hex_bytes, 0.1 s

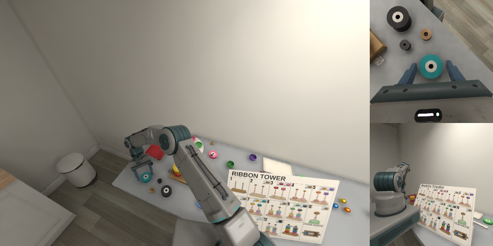R -231 754 408, 23 89 -41, -88 0 -48, 70. Base. Camera 780, 0 65 76, 100 0 0

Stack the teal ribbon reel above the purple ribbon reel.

7F580381A8008008005DC800800800
